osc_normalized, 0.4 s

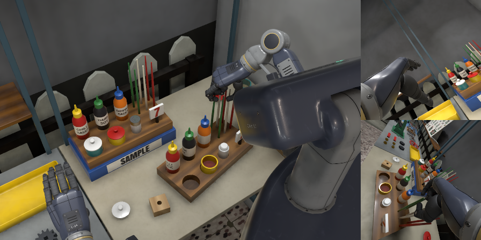R 401 -416 207, 9 8 -99, 70 70 12, 12, tips 17 27 107, 18 65 108, 6 43 73, -10 40 65, -21 39 59. L 507 79 254, 75 -43 -50, -43 25 -87, 96, tips 15 12 123, 21 -106 124, 4 -106 125, -13 -107 122, -28 -104 102. Base. Camera 2 336 1070, 39 -54 -75, -81 -59 0

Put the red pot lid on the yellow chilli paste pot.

[-0.002, -0.005, 0.013, 0.000, 0.000, 0.000, 0.75, 0.000, 0.000, 0.000, 0.000, 0.000, 0.000, 0.000, 0.000, 0.000, 0.000, 0.000, 0.000, 0.000, 0.000, 0.000, 0.000, 0.000, 0.000, 0.000, 0.000, 0.000, -1.00, 0.000, 0.000, 0.000, 0.000, 0.000, 0.000, 0.000, 0.000, 0.000, 0.000, 0.000, 0.000, 0.000, 0.000, 0.000, 0.000, 0.000, 0.000]
